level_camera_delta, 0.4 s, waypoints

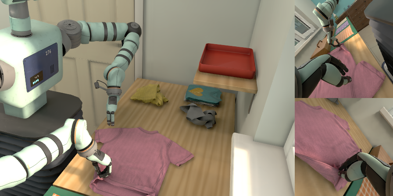R -150 680 606, -20 98 2, 98 20 -8, 0, tips 13 37 103, 18 48 105, 3 45 104. L -143 642 856, -6 100 0, -10 -1 100, 12, tips 12 -27 105, 18 -52 105, 4 -52 105. Base. Camera 723, 1 52 86, 100 -2 0

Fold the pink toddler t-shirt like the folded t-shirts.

R500500500t501508497i499492497m500500499 L465529505500500499514t500507500i500493500m500493500 B500500500
